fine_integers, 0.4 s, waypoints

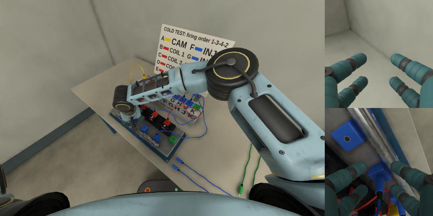R 430 138 915, 22 8 -97, -34 94 0, 30, tips 19 -23 131, 19 23 131, -19 24 131, -19 -24 131. L 498 411 1450, 65 -14 75, 61 -49 -62, 30, tips 19 23 131, 19 -24 131, -19 -24 131, -19 23 131. Base. Head -2 52. Camera 129 1 1399, 61 -2 -79, -4 -100 0
43022,13782,91520,-4957,28710,614,2952,1855,-2283,13088,1857,2290,13126,-1857,2370,13099,-1857,-2373,13114,49811,41103,145026,-6676,5698,-20284,3005,1852,2265,13088,1857,-2360,13126,-1857,-2353,13148,-1857,2303,13107,0,0,0,-355,9090

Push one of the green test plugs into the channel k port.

37335,8892,100908,-4962,28721,611,3000,1855,-2255,13092,1857,2330,13135,-1857,2307,13093,-1857,-2381,13081,49738,41025,145068,-6668,5706,-20278,3058,1852,2319,13086,1857,-2398,13121,-1857,-2306,13101,-1857,2306,13138,-4,0,-2,-343,9090
